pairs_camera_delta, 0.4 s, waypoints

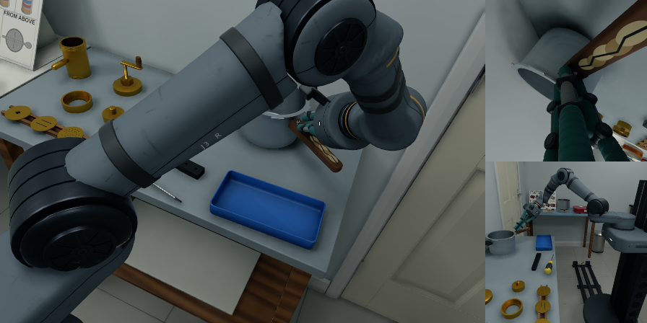R 142 -83 797, -24 -7 97, 7 99 9, 11. Base. Camera 592, 10 -71 -69

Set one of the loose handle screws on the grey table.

position x=+1 y=-9 z=-8 rotation rx=+0.4 ry=-0.7 rz=-0.9 grip=-2 | base forward=+0 left=+0 turn_left=+0.0
